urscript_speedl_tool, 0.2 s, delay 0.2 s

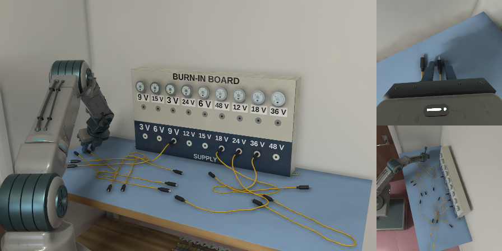R -409 526 1434, -41 77 49, 77 1 63, 26. Base. Camera 545, -1 29 96, 100 2 0

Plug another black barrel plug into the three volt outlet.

speedl(in_tool([0.000, 0.000, 0.000, 0.00, 0.00, 0.00]), a=5)
rq_move(255)
set_base([0.000, 0.000, 0.00])
